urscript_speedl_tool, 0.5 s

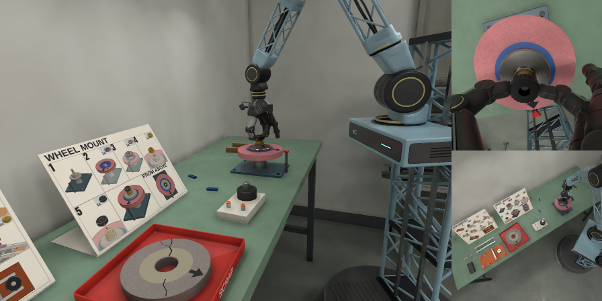R 136 292 1204, 1 100 0, 66 -1 75, 36, tips 0 -34 159, 30 94 176, 0 25 159, -30 97 176. Camera 439, -2 27 96, 100 6 0

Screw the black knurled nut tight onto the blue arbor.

speedl(in_tool([-0.003, -0.002, 0.001, 0.01, 0.00, 1.85]), a=5)
rq_move(220)
set_thumb([0.000, 0.000, 0.000])
set_index([0.000, 0.000, 0.000])
set_middle([0.000, 0.000, 0.000])
set_ring([0.000, 0.000, 0.000])
